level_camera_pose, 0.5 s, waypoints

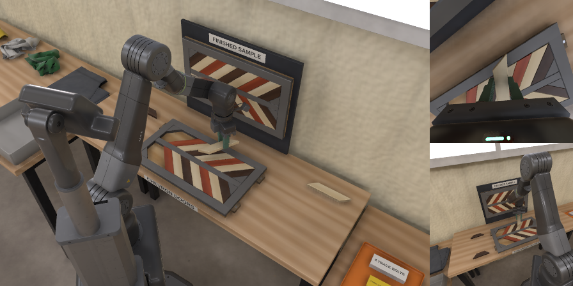R 23 1044 1058, 1 100 0, 44 -1 -90, 30. Base. Camera 1124, -1 70 71, 100 1 0
R506761515501600500544499410030 B500500500

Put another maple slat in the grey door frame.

R474762532500600500520500402020
